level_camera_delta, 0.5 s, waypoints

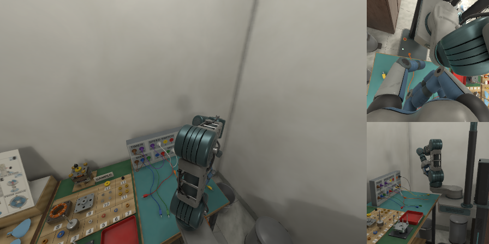R 77 510 343, -4 82 -57, -100 2 10, 21, tips 0 -22 158, -23 0 94, 0 18 158, 17 0 122. Base. Camera 762, 0 51 86, 100 0 0

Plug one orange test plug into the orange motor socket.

R463545562508558481501t500500500i499500505m500500500r507500486 B500500500
